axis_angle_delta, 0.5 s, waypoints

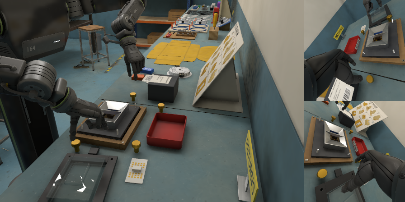R 520 -216 93, 0 -1 -100, 48 87 -1, 55, tips 13 -7 104, 13 85 105, 5 36 63, -8 34 56, -18 32 51. L 436 127 117, 0 0 -100, -86 51 0, 21, tips 13 -16 105, 12 -63 106, 6 -36 62, -9 -33 55, -18 -33 50. Base. Camera 929 -600 473, -43 77 -47, 87 49 -1

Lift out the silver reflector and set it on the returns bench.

right position: -4.0 10.0 0.0; rotation: 0.01 0.00 1.00 36.6; gripper: 5.5; thumb: 0.0 0.0 0.0; index: 0.0 0.0 0.0; middle: 0.0 0.0 0.0; little: 0.0 0.0 0.0
left position: 0.0 0.0 0.0; gripper: 2.1; thumb: 0.0 0.1 0.0; middle: 0.0 0.0 0.0; ring: 0.0 0.0 0.0; little: 0.0 0.0 0.0
base: 0.0 0.0 0.0
